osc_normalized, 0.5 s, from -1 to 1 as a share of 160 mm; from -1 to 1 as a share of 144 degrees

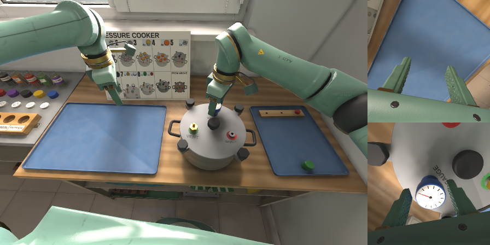R 514 -54 937, 0 1 -100, -90 45 1, 57. L 485 281 974, 1 -1 -100, -90 -44 -1, 56. Base. Head 8 54. Camera 158 10 1315, 58 8 -81, 14 -99 0

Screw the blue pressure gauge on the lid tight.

[-0.004, 0.000, 0.002, 0.000, -0.006, 0.415, -0.04, 0.000, 0.000, 0.000, 0.000, 0.000, 0.000, -0.02, 0.000, 0.000, 0.000, 0.000, 0.000]
